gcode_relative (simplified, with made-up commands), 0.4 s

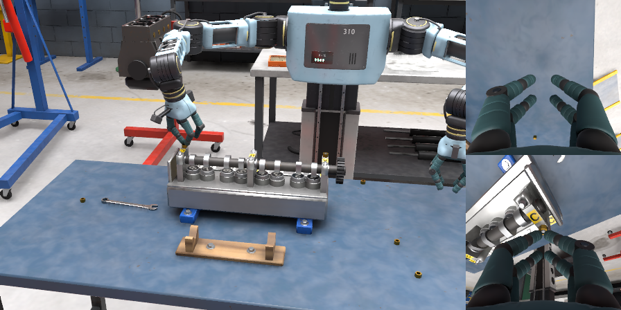R 496 -383 992, -26 16 -95, -52 -85 0, 1, tips 18 -9 129, 19 9 128, -19 9 129, -19 -9 129. L 474 315 901, 1 -1 -100, 23 97 0, 22, tips 19 19 131, 19 -19 131, -19 -19 131, -19 18 131. Base. Camera 1728 -16 1516, -89 -18 -41, -19 98 -1

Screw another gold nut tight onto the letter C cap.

T1 G91 G1 X2.3 Y-12.4 Z1.7 A1.9 B4.8 C44.2 S24.0
T1 M100 (thumb) 0.1 -3.1 1.2
T1 M100 (index) 0.0 4.8 1.2
T1 M100 (middle) 0.0 2.6 0.5
T1 M100 (ring) 0.0 -3.1 1.0
T2 G91 G1 X0.4 Y-0.5 Z-0.1 A0.0 B0.0 C0.0 S22.0
